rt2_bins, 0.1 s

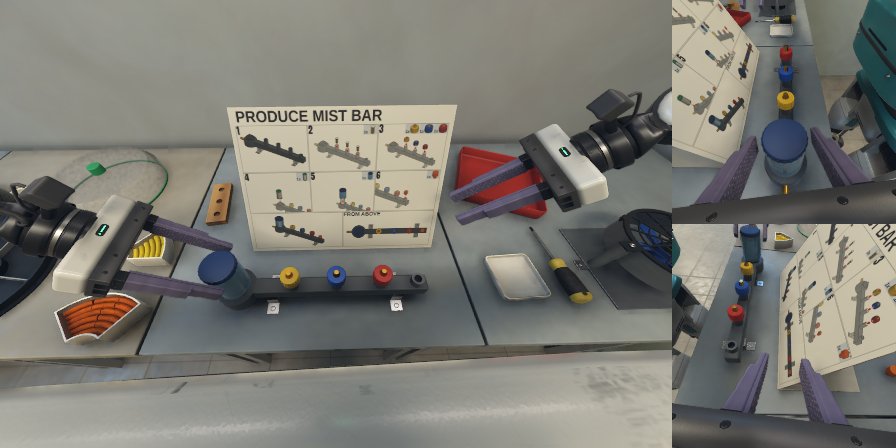R 406 -255 161, 9 68 -72, 99 -13 0, 45. L 316 187 130, 1 -73 -68, -99 -9 8, 76. Base. Head -3 54. Camera 143 -4 484, 59 -3 -81, -5 -100 0

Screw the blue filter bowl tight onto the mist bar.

0 128 128 128 128 128 128 165 128 128 127 142 141 150 103 128 128 128 128 128
